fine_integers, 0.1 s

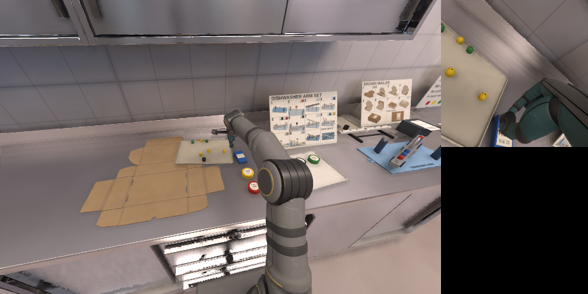R 633 -36 100, 0 0 -100, 94 -35 0, 7, tips 13 26 104, 13 53 105, 6 38 53. Base. Camera 25 143 565, 78 -16 -61, -20 -98 0
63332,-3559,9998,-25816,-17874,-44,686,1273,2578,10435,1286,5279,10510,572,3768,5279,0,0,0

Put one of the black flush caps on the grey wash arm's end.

63310,-3582,10017,-25809,-17872,-60,0,1378,3732,10085,1457,4233,10178,572,3771,5270,-1541,-5677,0
